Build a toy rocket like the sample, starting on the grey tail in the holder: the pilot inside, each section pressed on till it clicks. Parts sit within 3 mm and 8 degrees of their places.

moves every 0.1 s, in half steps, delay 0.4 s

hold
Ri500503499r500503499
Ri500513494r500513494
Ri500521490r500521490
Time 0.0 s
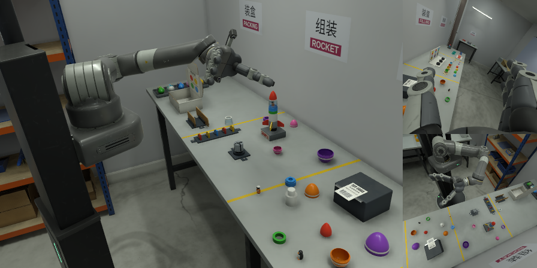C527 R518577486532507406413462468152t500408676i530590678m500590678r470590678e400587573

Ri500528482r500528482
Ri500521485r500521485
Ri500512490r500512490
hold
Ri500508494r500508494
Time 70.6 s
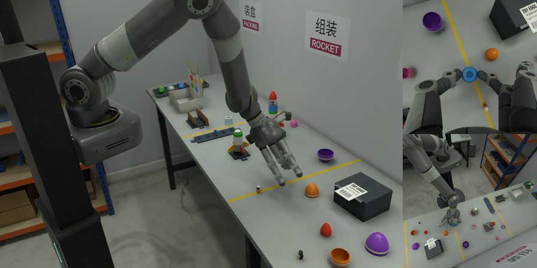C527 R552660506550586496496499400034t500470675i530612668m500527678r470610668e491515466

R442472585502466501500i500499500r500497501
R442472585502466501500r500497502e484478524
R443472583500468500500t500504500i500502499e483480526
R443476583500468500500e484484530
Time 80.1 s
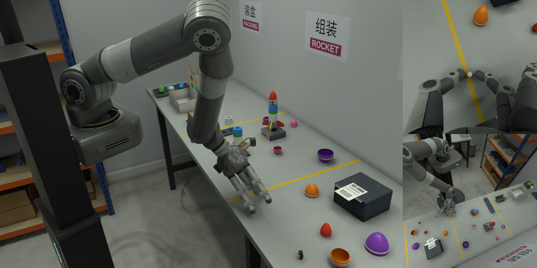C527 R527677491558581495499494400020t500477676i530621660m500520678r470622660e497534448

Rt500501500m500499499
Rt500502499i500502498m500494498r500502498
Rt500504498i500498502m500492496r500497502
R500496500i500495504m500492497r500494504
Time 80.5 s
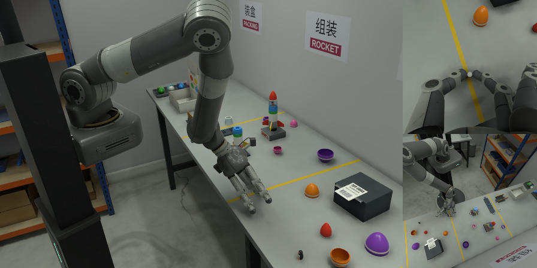C527 R527677491558581495499494400011t500481676i530621660m500515678r470621660e497534448

R500478500t500505498i500494505r500494505e490480498
R499456504i500494504r500497502e478456500
R497434514500498500500i500495504e467428513
R495418528499492502500r500499500e456412523
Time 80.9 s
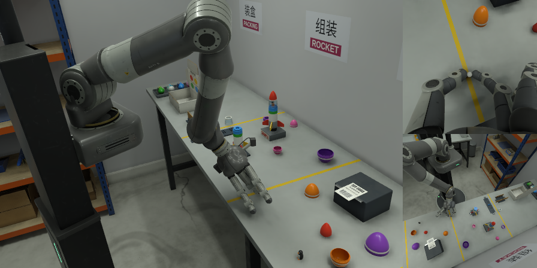C527 R527677491558581495499494400009t500482676i530619662m500514678r470618663e497534448

R492420553499486502500i500495503r500496502e457414537
R488432573500480500500i500498501r500494504
R488450588500476500500r500493504
R487462596500474500500r500493504
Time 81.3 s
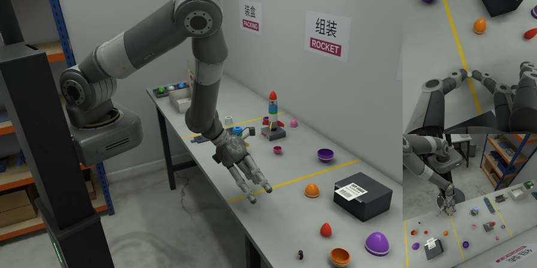C527 R527665493558581496500494400009t500482675i530613667m500514678r470612667e493525449

R487466598500472500500e489476543
R486468600500472500500r500496502
R486468600502472501500
R486468600502472501500
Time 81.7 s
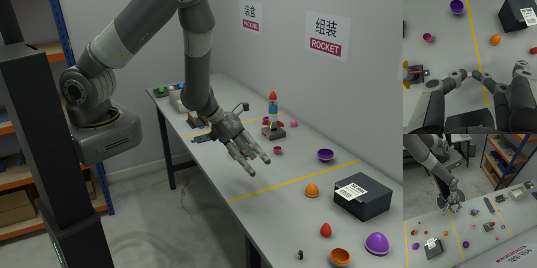C527 R524652510558581504516494401009t500482675i530605672m500514678r470605671e485509459

R487466598500472500500e484482539
R486470595500474500500
R488484590502476501500
R488502577502478501500
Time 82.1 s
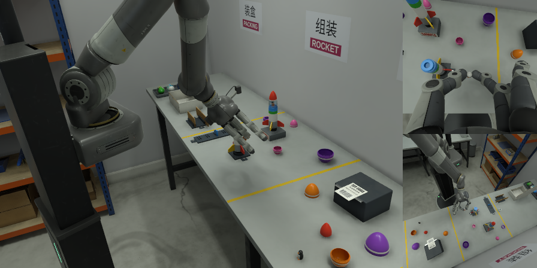C527 R521644532556581516536494407009t500482675i530605672m500514678r470601673e483504469

R494522547502486501500
R499532514
R500522500
hold
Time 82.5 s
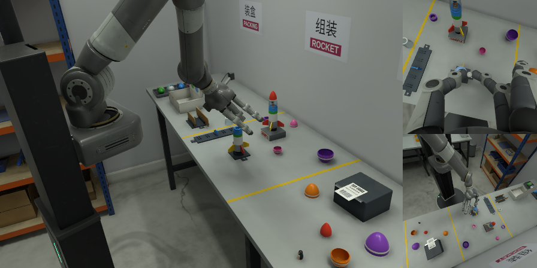C527 R518640553552581527553494416009t500482675i530605672m500514678r470601674e480501479

hold
hold
R501506498
R501512498
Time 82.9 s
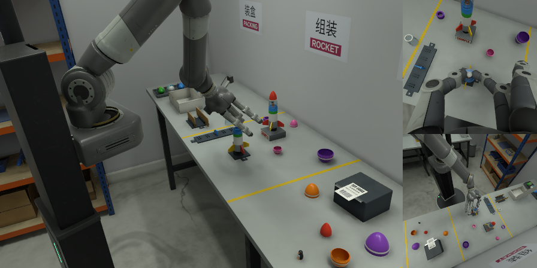C527 R517645557550581529557495418009t500482675i530605672m500514678r470601674e485506482

R500516500e517520496
R500516500
R500510500
hold
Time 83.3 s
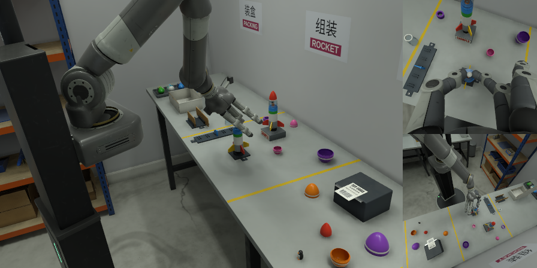C527 R517645557550581529557495418009t500482675i530605672m500514678r470601674e486507481

hold
hold
R500502500t500503499i500504497m500495498
Rt500501500i500502499m500498500
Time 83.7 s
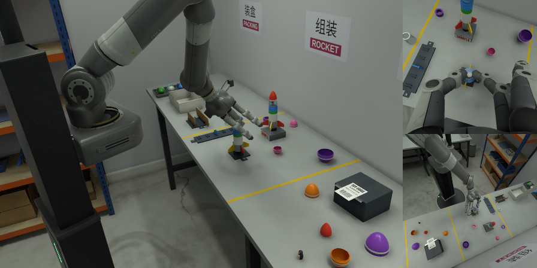C527 R517648557550581529557495418009t500482675i530605672m500514678r470601674e489510481

R500502500t500499500i500501500m500501500
Rt500498500m500502500
Rt500496500m500503500
Rt500495500i500499500m500504500
R500500500t500495500i500510494m500506500r500512493
